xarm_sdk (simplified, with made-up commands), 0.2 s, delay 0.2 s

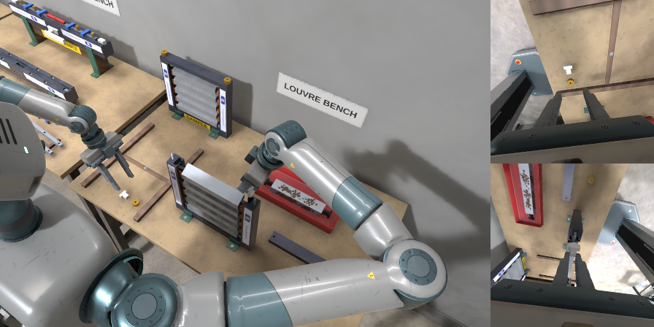R 487 -159 1097, 0 36 -93, -100 -4 -1, 15. L 405 278 873, -1 -36 -93, 100 0 0, 54. Base. Camera 0 -437 1902, 54 31 -79, 53 -84 3
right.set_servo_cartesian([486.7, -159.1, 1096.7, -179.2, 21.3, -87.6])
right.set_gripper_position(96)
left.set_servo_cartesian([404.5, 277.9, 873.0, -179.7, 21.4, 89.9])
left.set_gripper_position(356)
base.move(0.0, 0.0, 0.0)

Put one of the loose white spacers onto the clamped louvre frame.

right.set_servo_cartesian([487.3, -151.1, 1064.4, -179.0, 21.6, -87.6])
right.set_gripper_position(0)
left.set_servo_cartesian([400.0, 284.3, 828.8, -179.9, 22.0, 89.9])
base.move(0.1, -0.1, 0.0)
